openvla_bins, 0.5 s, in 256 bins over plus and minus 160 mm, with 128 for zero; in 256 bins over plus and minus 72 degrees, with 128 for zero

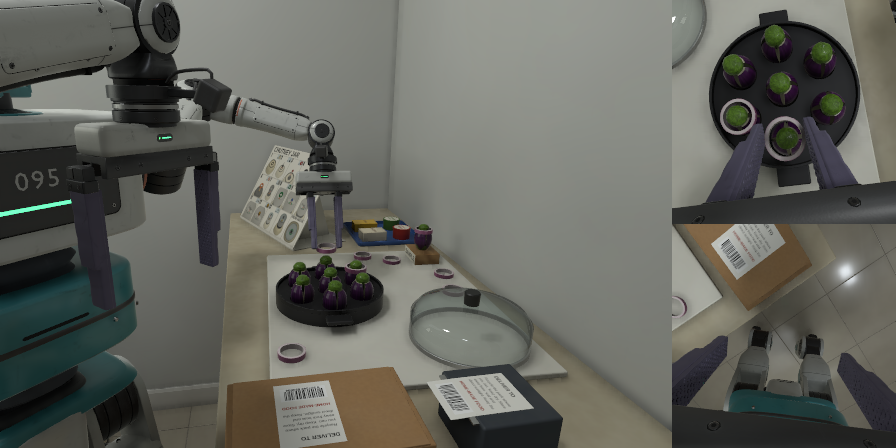R -195 55 502, -2 96 28, -52 23 -82, 128. L -21 45 1027, 5 99 -14, -99 3 -16, 45. Base. Camera 455, 2 -96 -28

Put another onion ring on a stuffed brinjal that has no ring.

128 128 128 128 128 128 255 126 132 129 128 129 128 87 128 128 128
